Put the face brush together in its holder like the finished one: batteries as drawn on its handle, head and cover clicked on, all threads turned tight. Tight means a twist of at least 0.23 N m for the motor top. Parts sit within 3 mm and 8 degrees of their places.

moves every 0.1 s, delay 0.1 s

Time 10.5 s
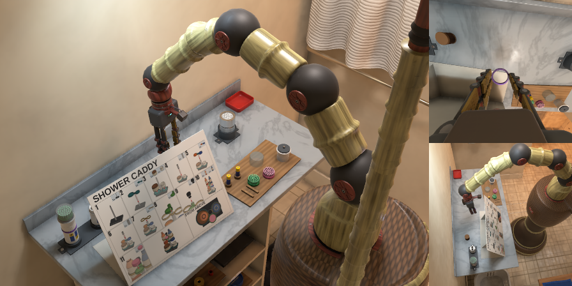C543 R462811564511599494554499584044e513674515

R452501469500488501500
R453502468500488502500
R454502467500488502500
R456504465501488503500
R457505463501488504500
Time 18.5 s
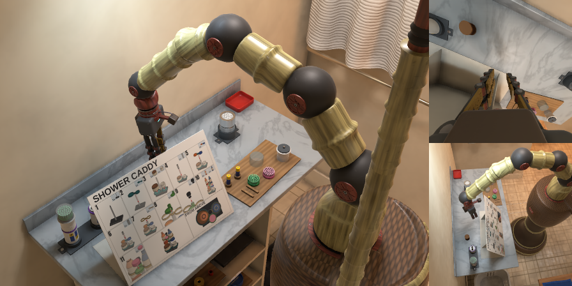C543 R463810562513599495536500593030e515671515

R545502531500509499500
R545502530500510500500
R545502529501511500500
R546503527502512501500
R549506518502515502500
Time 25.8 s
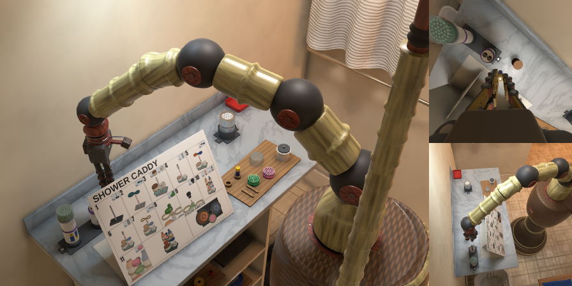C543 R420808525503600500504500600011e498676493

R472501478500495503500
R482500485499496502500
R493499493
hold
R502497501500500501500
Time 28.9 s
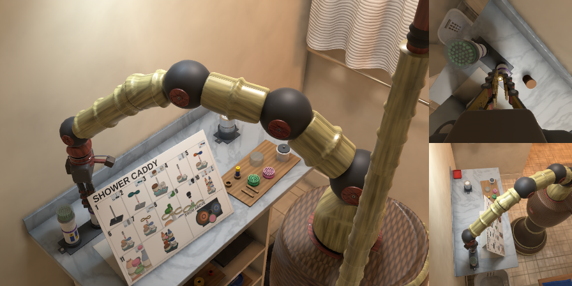C543 R409819517500600500496500600011e490689489

hold
hold
hold
R501498501500500500513
hold
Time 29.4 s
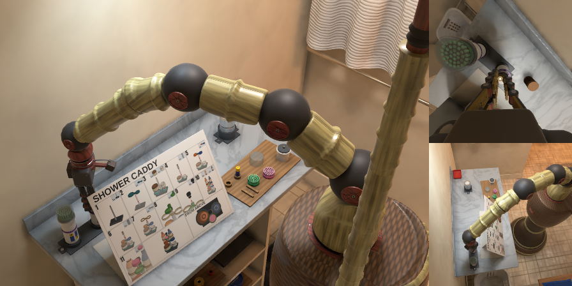C543 R409821517500600500496500600011e490689489

hold
hold
hold
hold
hold
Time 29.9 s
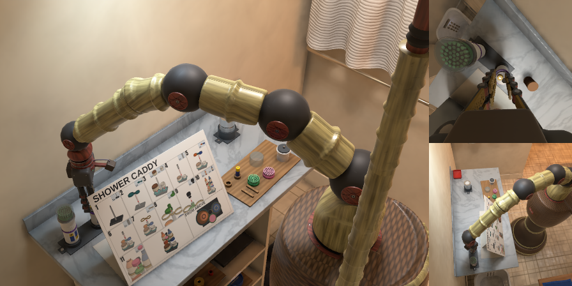C543 R409821517500600500496500600024e490689489

hold
R502487500
R504476502500503501505
R510470511500512503500
R520473520500523505500
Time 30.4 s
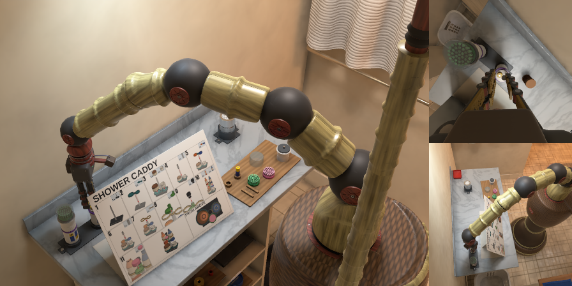C543 R409815517499600500500500600024e491686488

R525477528501531507500
R528481530502535507500
R529484531504536507500
R528485531505536506500
R530486531505536506500
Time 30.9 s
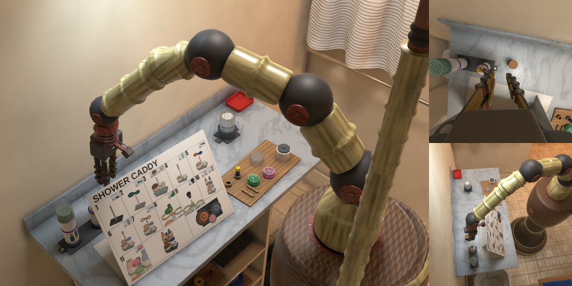C543 R424805534487599509561500579029e505668493

R531488532506537505500
R533489532507537504500
R534489533508537503500
R535491533509536502500
R536493532509536501500
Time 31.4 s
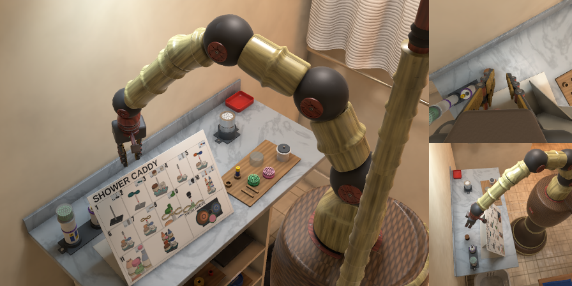C543 R440800551492596529597501525029e514662495

R537495531509537500500
R538496530509537499500
R539500528510537497500
R539503526509536496500
R540506524508536495500
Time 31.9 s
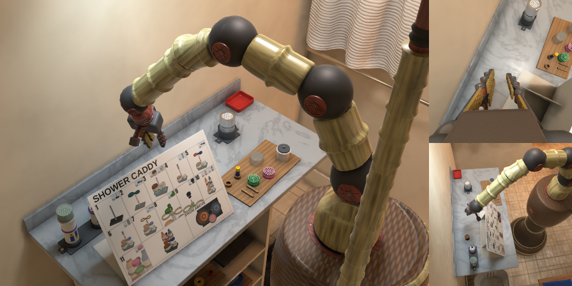C543 R460800566517590540592500460029e514666499

R541508523508537494500
R542511520508537493500
R542514516506536493500
R542516512505536492500
R542517509504536491500
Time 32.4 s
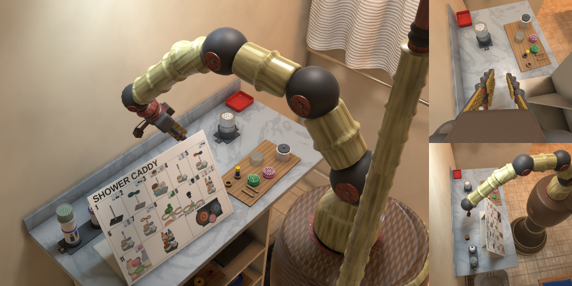C543 R481806577550582527547500412029e511681511

R542519505503536491500
R542520501502536491500
R542522497501536491500
R541523495500535491500
R539524494498534492500
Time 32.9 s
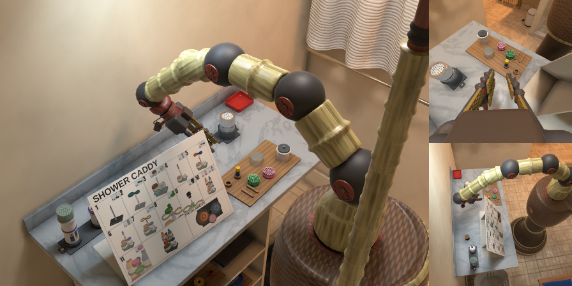C543 R502818578569572488483500402029e513703528

R535522494497532493500
R528517494498525494500
R519510495498517496500
R509503496499508498500
hold
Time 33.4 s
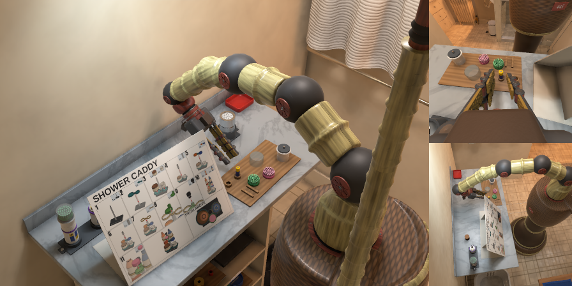C543 R514827576564564458446499416029e521717540

hold
hold
R501499499
hold
R501499498
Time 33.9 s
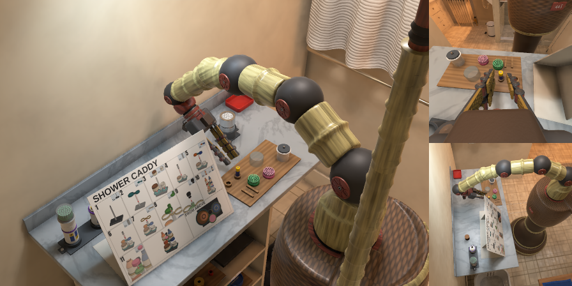C543 R514827576564564458446500416029e521717540

Re497503502
R501498497
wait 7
R500498498
hold
R500497498
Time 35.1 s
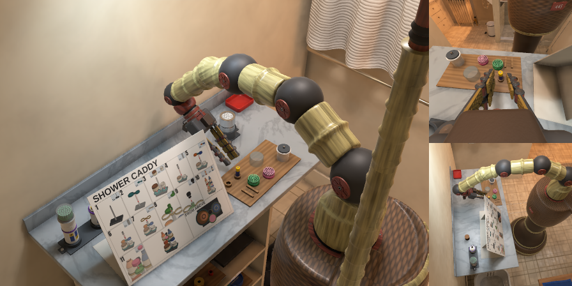C543 R514827576564564458446500416029e521716540

hold
hold
R505505495
R509512493
R511515492
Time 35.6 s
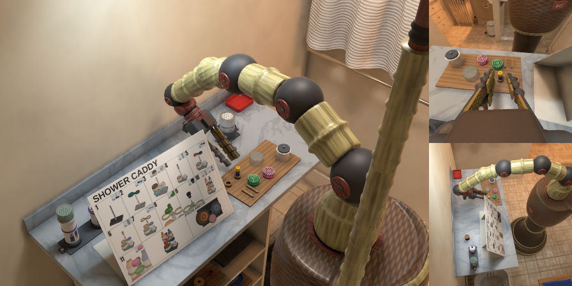C543 R516829574564564458446500416029e521717540

R509513494501501500500
R507510494
R505507495
R503503497
hold
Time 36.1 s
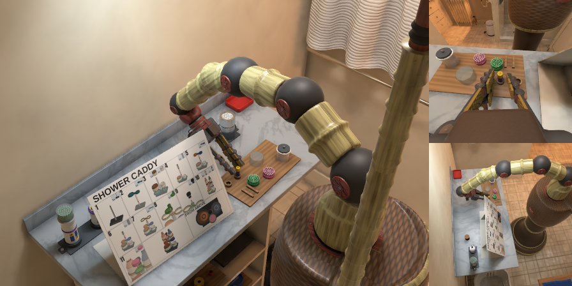C543 R519835573564564458445500416029e522719540

hold
R500497498500500501471
hold
hold
hold
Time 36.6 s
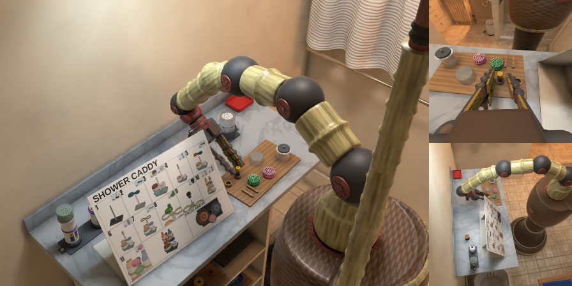C543 R519835572564565458445500416024e522718540

hold
hold
hold
hold
hold
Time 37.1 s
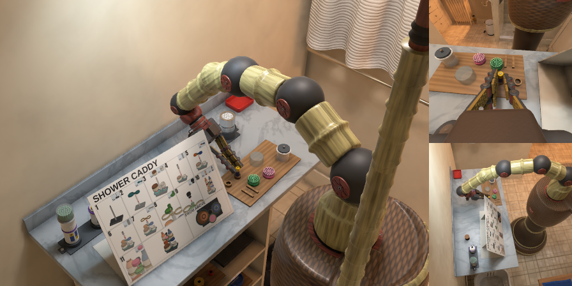C543 R519835572564565458445500416013e522719540

hold
hold
hold
R501487499
R502475500501498501500
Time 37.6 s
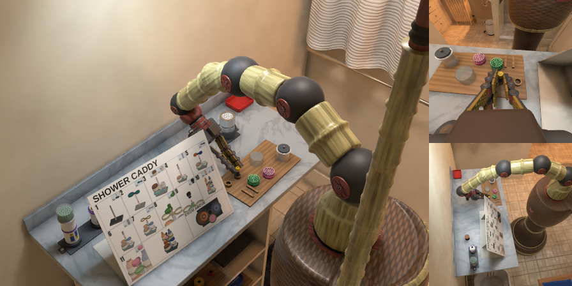C543 R519834572564564458445500416012e522717540

R505469505504493506500
R509472510507488511500
R513479515508484516500
R514487517508482518500
R514491518507481520500
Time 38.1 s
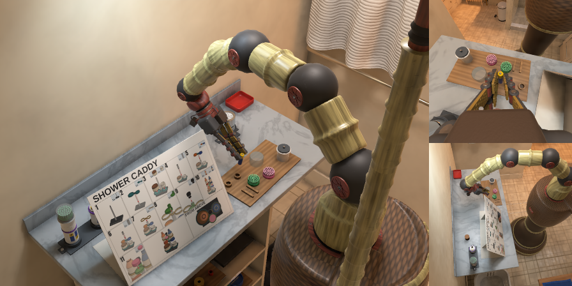C543 R524823579555581479465500406012e529691534

R514492519506480520500
R514493520505481521500
R515495519503481521500
R515496520502481522500
R515497519500481522500
